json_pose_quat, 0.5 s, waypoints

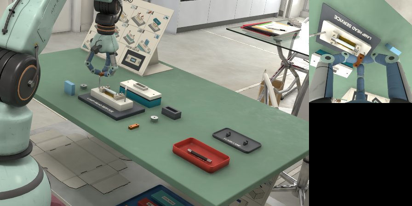R 465 249 78, 0 1 -100, 0 100 1, 16, tips 0 -17 132, 13 7 132, -13 8 132. Base. Camera -503 -867 629, 68 61 -40, 70 -71 10
{"arm": {"position": [0.465, 0.249, 0.078], "rotation": [0.000, -0.002, -1.000, -0.004], "gripper": 0.016, "thumb": [0.000, -0.017, 0.132], "index": [0.013, 0.007, 0.132], "middle": [-0.013, 0.008, 0.132]}, "base": [0.000, 0.000, 0.000]}

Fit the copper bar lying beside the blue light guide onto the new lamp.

{"arm": {"position": [0.467, 0.241, 0.050], "rotation": [0.000, -0.002, -1.000, 0.000], "gripper": 0.012, "thumb": [0.000, -0.015, 0.131], "index": [0.013, 0.005, 0.131], "middle": [-0.013, 0.006, 0.131]}}
